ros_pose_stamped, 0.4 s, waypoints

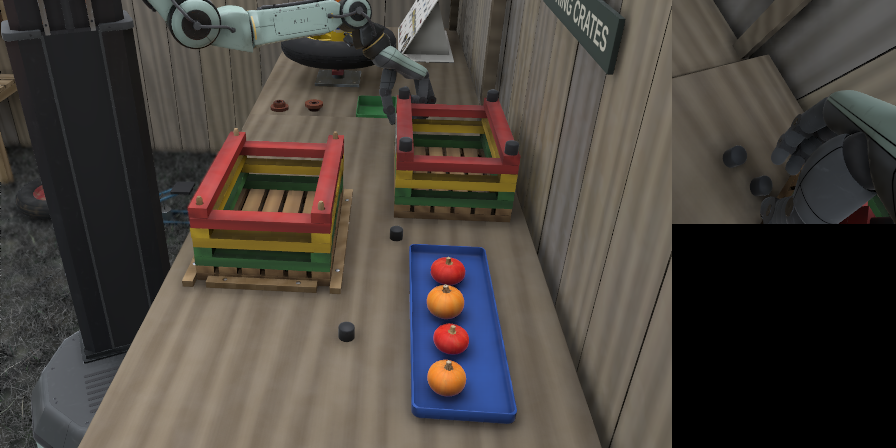R 187 672 920, 24 -7 -97, 23 97 -1, 36, tips 19 28 148, 31 83 150, 8 84 150, -14 48 79. Base. Camera 1414 -59 1483, -78 35 -52, 41 91 0
pose: {position: {x: 0.1867, y: 0.6720, z: 0.9202}, orientation: {x: 0.116, y: 0.985, z: -0.020, w: 0.126}}
gripper: {position: 0.0360}
thumb: {thumb_x: 0.0192, thumb_y: 0.0283, thumb_z: 0.1484}
index: {index_x: 0.0311, index_y: 0.0831, index_z: 0.1496}
middle: {middle_x: 0.0085, middle_y: 0.0836, middle_z: 0.1501}
ring: {ring_x: -0.0135, ring_y: 0.0481, ring_z: 0.0793}
base: {forward: 0.0000, left: 0.0000, turn_left: 0.000}

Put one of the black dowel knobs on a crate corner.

pose: {position: {x: 0.2015, y: 0.6795, z: 0.8984}, orientation: {x: 0.120, y: 0.985, z: -0.016, w: 0.126}}
gripper: {position: 0.0364}
thumb: {thumb_x: 0.0193, thumb_y: 0.0276, thumb_z: 0.1486}
index: {index_x: 0.0311, index_y: 0.0835, index_z: 0.1496}
ring: {ring_x: -0.0135, ring_y: 0.0480, ring_z: 0.0788}
base: {forward: 0.0000, left: 0.0000, turn_left: 0.001}
